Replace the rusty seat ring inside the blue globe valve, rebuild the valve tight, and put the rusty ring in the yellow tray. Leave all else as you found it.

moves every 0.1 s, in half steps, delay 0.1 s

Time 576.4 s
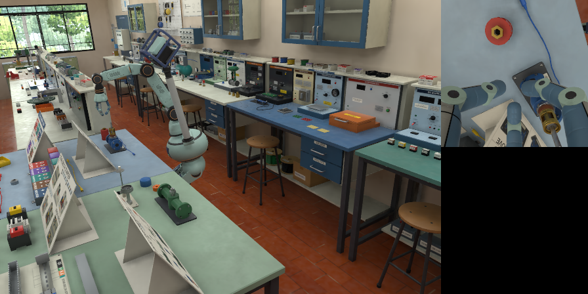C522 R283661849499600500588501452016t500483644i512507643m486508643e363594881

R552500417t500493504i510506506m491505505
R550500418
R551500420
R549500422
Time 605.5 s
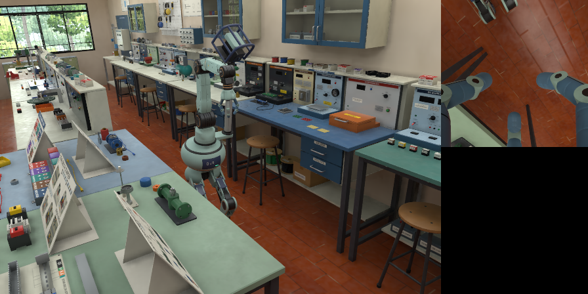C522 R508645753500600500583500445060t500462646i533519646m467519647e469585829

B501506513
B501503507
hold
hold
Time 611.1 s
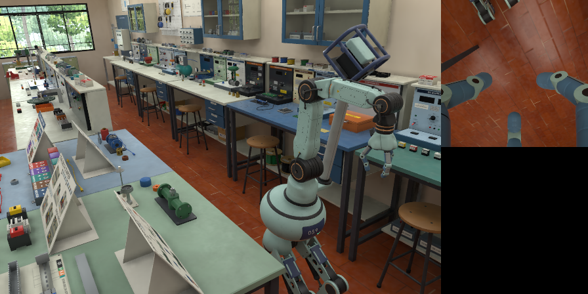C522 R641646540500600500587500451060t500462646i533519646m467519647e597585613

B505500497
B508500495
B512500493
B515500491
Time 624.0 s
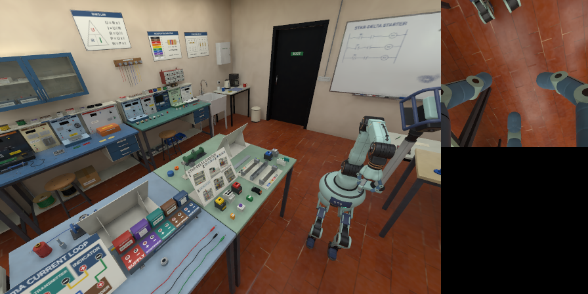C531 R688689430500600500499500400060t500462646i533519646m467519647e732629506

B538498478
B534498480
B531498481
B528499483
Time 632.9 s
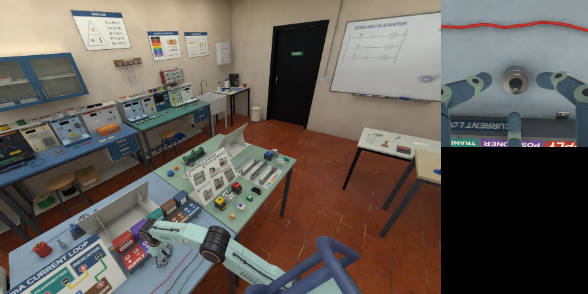C531 R404746378500600500407500464060t500462646i533519646m467519647e484667347

R498542498t500503499i497498499m504498499
R500528500t500500501i501501500m499501500
R500516500t500498501m496502501
hold
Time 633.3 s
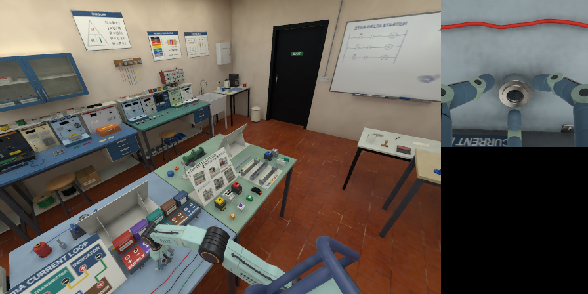C531 R404754378500600501407500464052t500465647i529517646m471517646e483669347

Ri501501501
Rt500506500i496498501m505497500
Rt500512500i490494500m510494500
Rt500513500i489494500m510494500
Rt500511500i490494500m510494500
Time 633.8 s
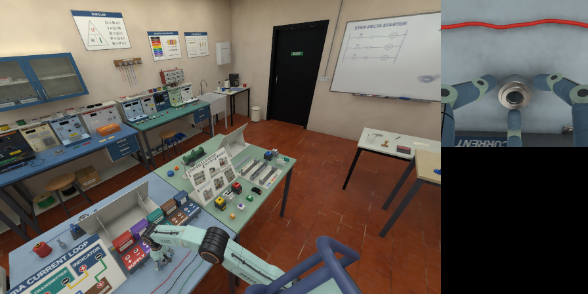C531 R404754378500600501407500464045t500470647i527516647m473515647e482669347

Rt500507497i492495496m508496496
Rt500516491i480488488m520489488
Rt500523486i471483480m529483480
Rt500524487m529483481
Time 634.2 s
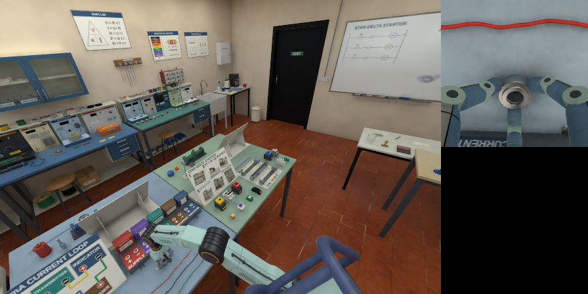C531 R404754378500600501407500464033t500476646i522512646m478512646e482669347

Ri470483480m529483481
Rm530483481
hold
R500496500i470483480
R500480500
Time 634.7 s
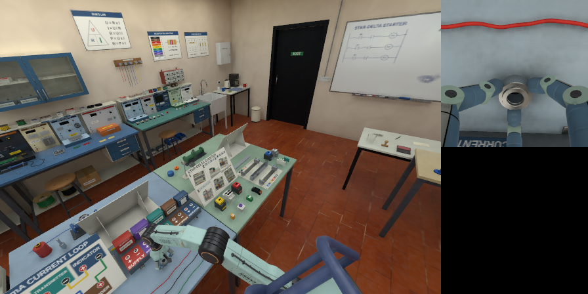C531 R404754378500600501407500464033t500477646i522512646m478512646e482669347

R500458500
R500432500500496500500
R502412500500490500500
R502400498500488500500
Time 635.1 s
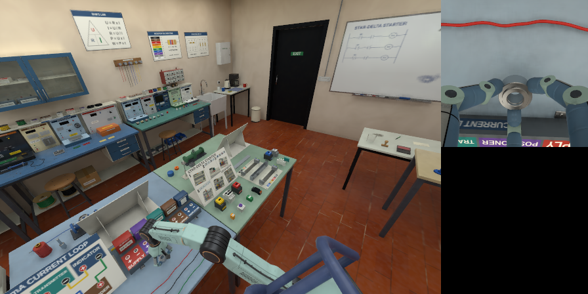C531 R404743378499600501407500462033t500477646i522512646m478512646e484667347

R504396496498486500500
R508394494498486500500
R510394494500486498500
R514396491500488498500
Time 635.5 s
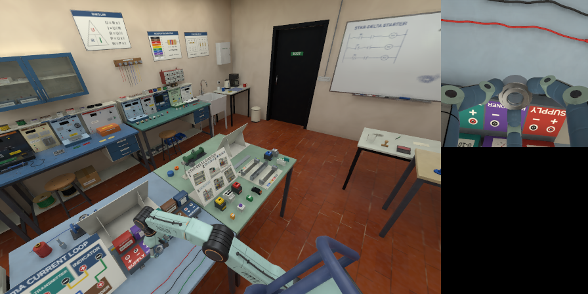C531 R406720377499600500412499453033t500477646i522512646m478512646e487663346

R519400487500488500500
R529402479500486500500
R539408474500486500500
R554422462500488500500
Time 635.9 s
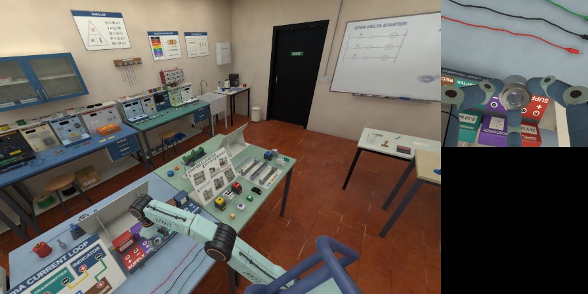C531 R411699373499600500417499444033t500477646i522512646m478512646e489660345

R568442453500488498500
R579466446500486498500
R585486442500486500500
R589496440498486500500
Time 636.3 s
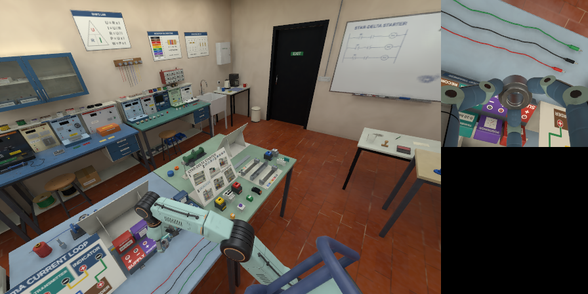C531 R426688363499600501423500436033t500477646i522512646m478512646e504645337

R589498440498488498500
R587498440500488498500
R587498438500486500500
R589496440500486500500
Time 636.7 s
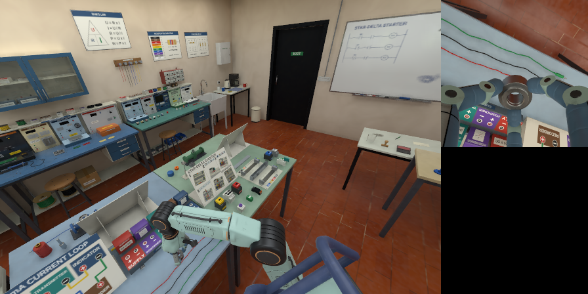C531 R446689350499600501430500429033t500477646i522512646m478512646e527633329

R585496444498488498500
R568498453498490498500
R548498466498492498500
R525498481i469484480m530484481
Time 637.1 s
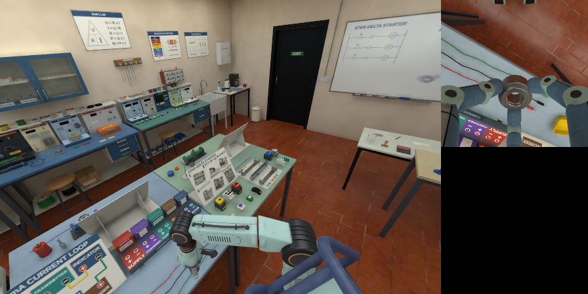C531 R462688338499600500436499423033t500477646i522512646m478512646e547629324

hold
hold
hold
hold
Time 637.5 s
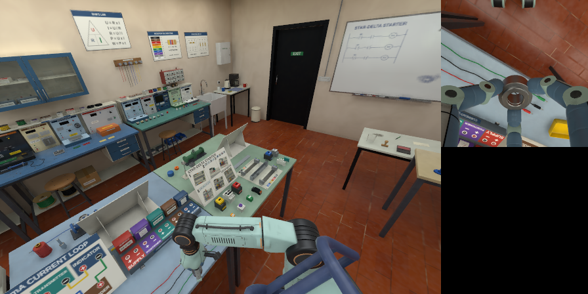C531 R464688337499600500437499422033t500477645i521513646m478512646e550629324

B500499497
B500496491
B499493484
B499491478
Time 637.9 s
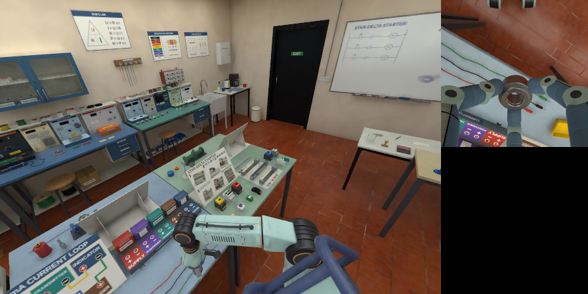C531 R464688339500600500435500424033t500477645i521513646m478512646e550629324

B499489471
B499486465
B498483459
B498481454
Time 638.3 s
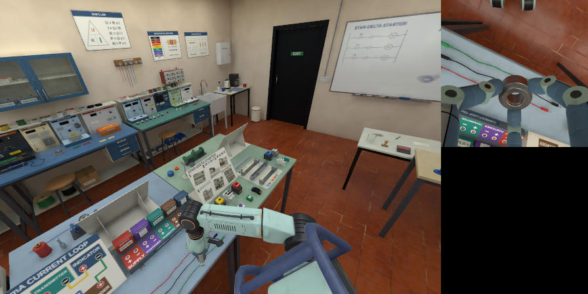C531 R468688352500600500429499430033t500477645i521513646m478512646e551629329

B498479448
B498477443
B497475438
B497474434
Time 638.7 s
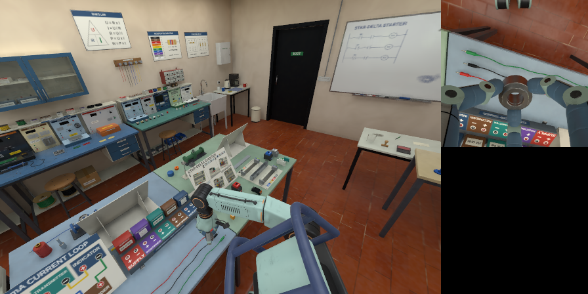C531 R476688374499600500418499443033t500477645i521513646m478512646e554629337

R502498500502500500500 B496472430
B496470426
B496469423
B496469421
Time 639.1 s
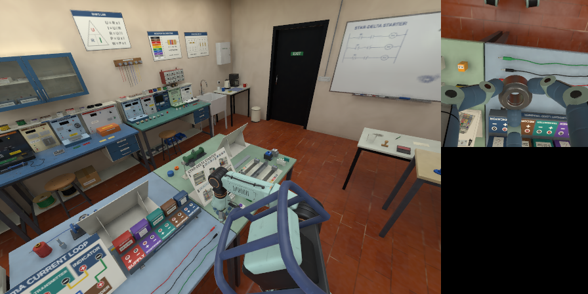C531 R493688400499600500408500462033t500477645i521513646m478512646e561629346

B496468419
B495467417
B495466415
B495466414
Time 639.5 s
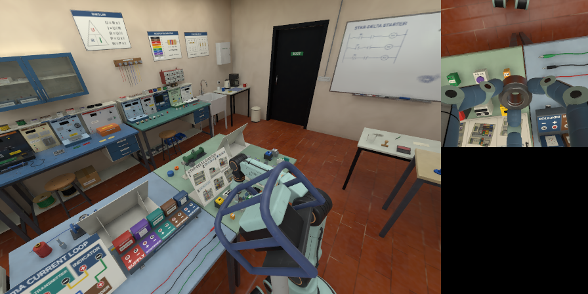C531 R518688424500600500401500485033t500477645i521513646m478512646e571629355

B496466416
B496466416
Rt500522489i469483479m531485480 B495467417
B495468418
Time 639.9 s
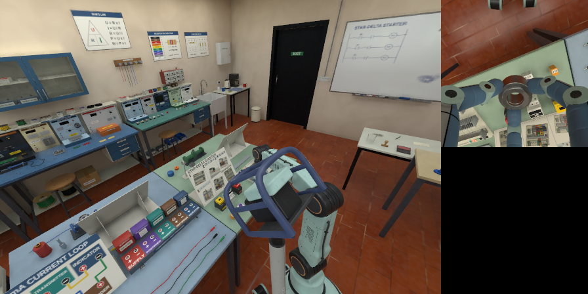C531 R549688442500600501401500511033t500477645i521513646m478512646e583629362

B496468421
B496469423
B496470426
B497472429
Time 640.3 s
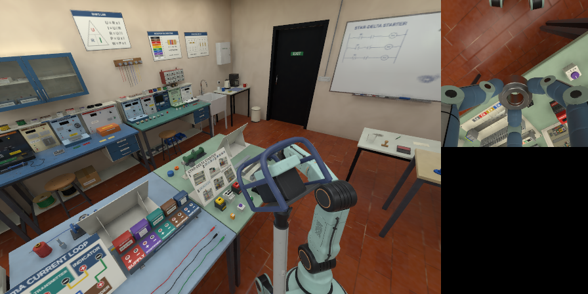C531 R582688451500600501406500534033t500477645i522513646m479513646e596629365

B497473432
B497475436
B497477442
B498479447
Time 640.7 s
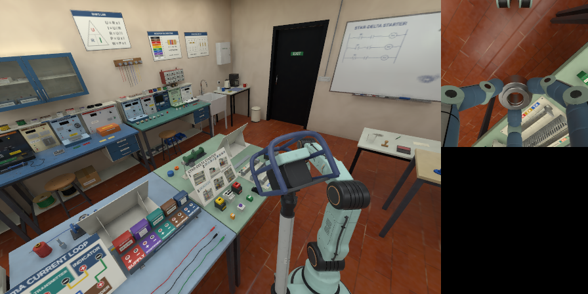C531 R610688452500600501415500553033t500477645i522513646m479513646e607629366

B498481453
B498483458
B499485464
B499488470
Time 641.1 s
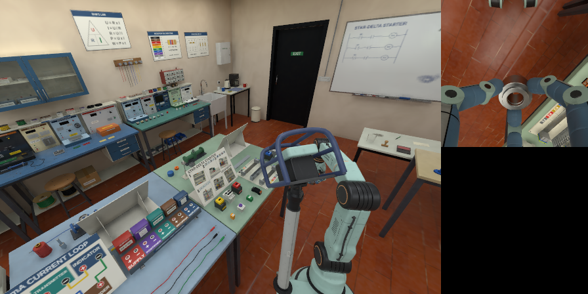C531 R630688450500600501423500564033t500477645i522513646m479513646e615629364

B499491476
B499493483
B500495489
hold
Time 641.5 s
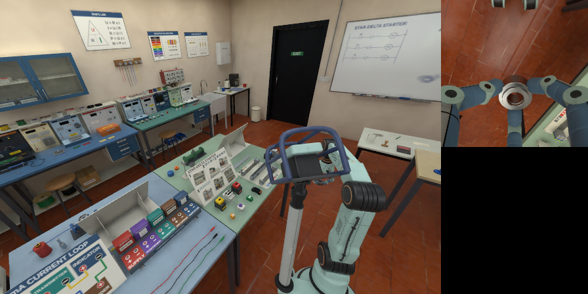C531 R638688448500600501427500569033t500477645i522513646m479513646e619629363

B504499498
B509498496
B516495493
B522493490
